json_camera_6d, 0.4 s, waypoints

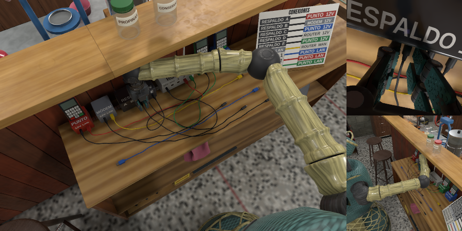R -147 -55 1071, 3 48 88, 86 -45 22, 21. Base. Camera 958, -3 -48 -88
{"arm": {"position": [-0.147, -0.055, 1.071], "rotation": [-0.503, -0.749, 0.432, 0.864, -0.455, 0.217], "gripper": 0.021}, "base": [0.000, 0.000, 0.000]}

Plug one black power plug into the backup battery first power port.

{"arm": {"position": [-0.041, -0.015, 1.007], "rotation": [-0.179, -0.859, 0.479, 0.983, -0.176, 0.051], "gripper": 0.042}, "base": [0.000, 0.000, 0.000]}
